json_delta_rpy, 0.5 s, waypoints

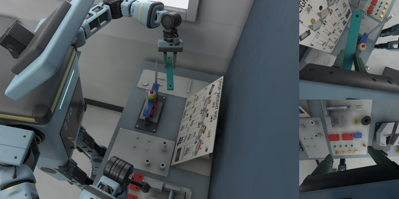R 320 -260 254, 0 0 -100, 0 -100 0, 110. L 455 323 315, 4 -47 -88, -100 -8 0, 29. Base. Camera 432 -503 1182, -5 58 -81, 100 9 1

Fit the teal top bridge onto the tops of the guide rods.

{"right": {"position": {"x": -0.3, "y": -0.2, "z": -0.2}}, "left": {"position": {"x": -43.1, "y": -37.6, "z": 31.8}, "rotation": {"roll": 0.1, "pitch": 0.3, "yaw": -14.3}, "grip": 0.16}, "base": {"forward": -0.2, "left": -0.3, "turn_left": 0.0}}
